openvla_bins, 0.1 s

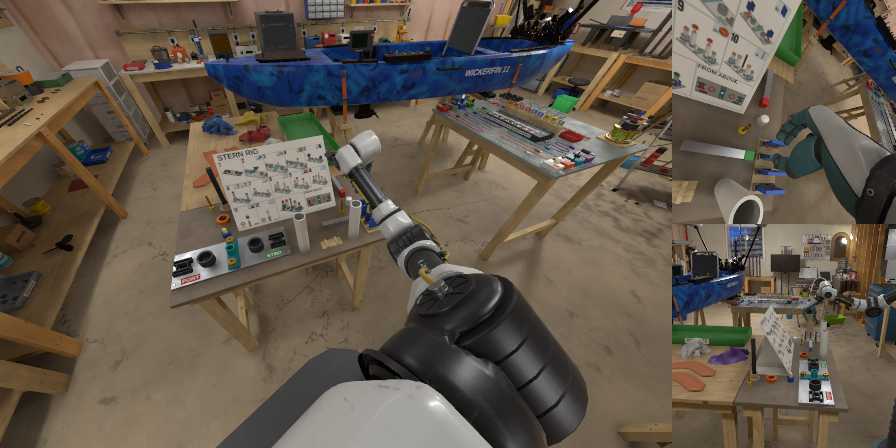R 75 -137 832, 6 75 66, -3 -66 75, 21, tips 15 29 124, 24 66 125, 6 65 125, -10 40 66, -21 39 60. Base. Head -41 47. Camera 1546, 0 -68 -73

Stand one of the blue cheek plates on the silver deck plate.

136 129 141 131 115 119 22 128 130 127 128 127 127 128 127 128 128 128 128 128 128 128 128 128 128 128 128
